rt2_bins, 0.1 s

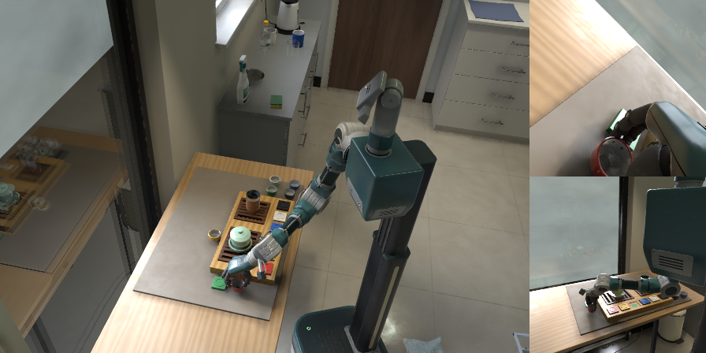R 485 -23 44, 1 -1 -100, 96 -28 1, 39, tips 15 20 124, 24 75 125, 6 74 125, -10 40 60, -21 41 54. Base. Camera 703 1066 1538, -20 -73 -66, -97 23 4

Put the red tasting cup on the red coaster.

0 128 128 130 128 128 128 190 128 127 128 128 129 128 128 129 129 128 128 128 128 128 127 128 128 128
